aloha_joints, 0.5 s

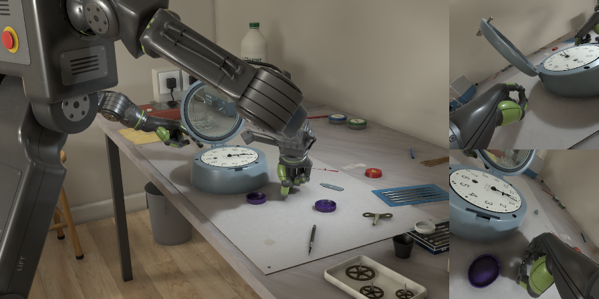R joints 16 63 -49 93 67 -27 -4, 421 -324 -2, -3 8 -100, 90 43 0, 4, tips 17 33 107, 18 60 108, 6 44 74, -10 40 66, -22 39 60. L joints 38 40 -80 99 2 -24 68, 449 42 26, 15 -34 -93, -83 47 -31, 0, tips 33 -78 94, 29 -110 122, 5 -40 64, -10 -38 59, -22 -37 54. Torso joints 470. Base. Camera -638 -989 554, 74 59 -33, 61 -79 -4
[0.657, 0.696, -1.402, 1.721, 0.028, -0.424, 1.188, 0.00, 0.033, -0.078, 0.094, 0.029, -0.110, 0.122, 0.005, -0.040, 0.064, -0.010, -0.038, 0.059, -0.022, -0.037, 0.054, 0.284, 1.099, -0.852, 1.629, 1.172, -0.474, -0.072, 0.04, 0.017, 0.033, 0.107, 0.018, 0.060, 0.108, 0.006, 0.044, 0.074, -0.010, 0.040, 0.066, -0.022, 0.039, 0.060, 0.470, 0.000, 0.000, 0.000]

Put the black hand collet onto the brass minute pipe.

[0.658, 0.696, -1.402, 1.720, 0.029, -0.424, 1.188, 0.00, 0.033, -0.078, 0.094, 0.029, -0.110, 0.122, 0.005, -0.039, 0.065, -0.010, -0.038, 0.059, -0.022, -0.037, 0.055, 0.284, 1.089, -0.856, 1.613, 1.177, -0.468, -0.085, 0.04, 0.017, 0.033, 0.107, 0.018, 0.061, 0.107, 0.006, 0.043, 0.075, -0.009, 0.040, 0.066, -0.021, 0.039, 0.059, 0.470, 0.000, 0.000, 0.000]
